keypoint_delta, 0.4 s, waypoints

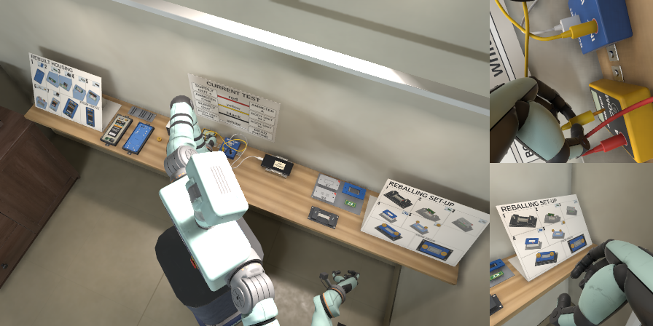R 372 1328 271, 2 72 69, 100 -5 2, 14, tips 14 21 90, 14 58 92, 6 36 63. L -178 1517 951, -50 54 68, -77 8 -63, 2, tips 16 -28 90, 16 -47 91, 6 -38 53. Base. Camera 1592, 1 88 47, 100 -1 0

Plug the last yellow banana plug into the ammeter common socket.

R500500500495500500504499500t500500500i500500501m500500500 L500501500505501502498501497t499495498i501504498m500500500 B500500500
